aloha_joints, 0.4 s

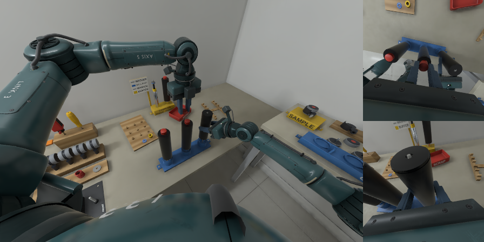R joints 49 29 -65 92 61 -33 -6, 554 18 162, 47 72 -51, 84 -54 0, 49. L joints 103 30 -96 93 -79 90 -73, 482 111 301, 1 0 -100, 71 -70 1, 23. Torso joints 379. Base. Head 15 43. Camera 109 22 601, 70 19 -69, 26 -97 0
[1.804, 0.525, -1.682, 1.615, -1.375, 1.563, -1.267, 0.21, 0.858, 0.513, -1.142, 1.600, 1.060, -0.575, -0.113, 0.44, 0.379, 0.000, 0.000, 0.000, 0.263, 0.758]

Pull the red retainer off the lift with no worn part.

[1.808, 0.591, -1.683, 1.690, -1.371, 1.574, -1.259, 0.00, 0.883, 0.524, -1.125, 1.636, 1.059, -0.615, -0.082, 0.35, 0.379, 0.000, 0.000, 0.000, 0.261, 0.757]
